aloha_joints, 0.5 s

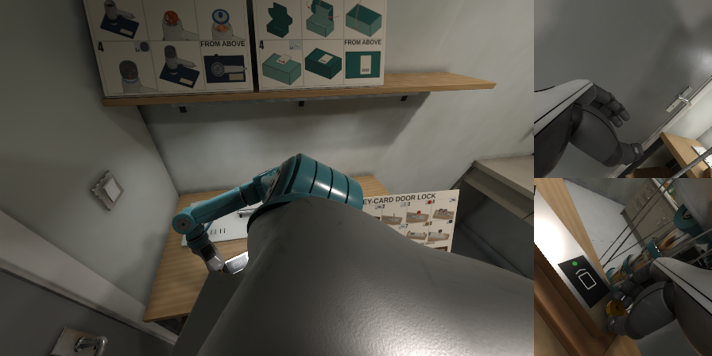R joints 23 50 -48 91 84 -91 -119, 267 -294 911, 0 0 -100, -82 57 0, 20, tips 15 29 124, 24 65 125, 6 64 125. L joints -40 -5 43 86 115 -83 -42, 117 267 950, 34 -92 -18, -94 -35 -1, 38, tips 15 -20 124, 21 -74 125, 4 -74 125. Torso joints 490. Base. Head -76 40. Camera 44 -82 1557, 19 -74 -65, -97 -25 0
[-0.707, -0.093, 0.742, 1.508, 2.003, -1.455, -0.730, 0.40, 0.015, -0.020, 0.124, 0.021, -0.074, 0.125, 0.004, -0.074, 0.125, 0.402, 0.872, -0.846, 1.585, 1.473, -1.581, -2.078, 0.21, 0.015, 0.029, 0.124, 0.024, 0.065, 0.125, 0.006, 0.064, 0.125, 0.490, 0.000, 0.000, 0.000, -1.321, 0.707]

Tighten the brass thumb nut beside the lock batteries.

[-0.707, -0.093, 0.742, 1.507, 2.003, -1.455, -0.730, 0.40, 0.015, -0.019, 0.124, 0.021, -0.074, 0.125, 0.004, -0.074, 0.125, -0.053, 1.089, -0.551, 1.807, 1.579, -0.862, -1.316, 0.02, 0.017, 0.044, 0.120, 0.023, 0.057, 0.123, 0.006, 0.058, 0.122, 0.490, 0.000, 0.000, 0.000, -1.320, 0.707]
